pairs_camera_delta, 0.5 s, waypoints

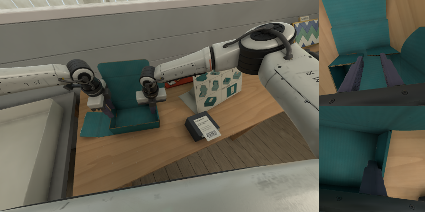R -36 29 603, 0 51 86, 98 -15 9, 0. L -251 28 559, -1 53 85, -16 -84 52, 41. Base. Head -8 52. Camera 1340, 0 -62 -79

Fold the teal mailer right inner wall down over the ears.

R: position x=+11 y=+12 z=+18 rotation rx=-0.3 ry=+0.8 rz=-0.4 | L: position x=-6 y=+22 z=+17 rotation rx=-2.7 ry=+0.2 rz=+0.6 grip=+3 | base forward=+0 left=+0 turn_left=+0.0
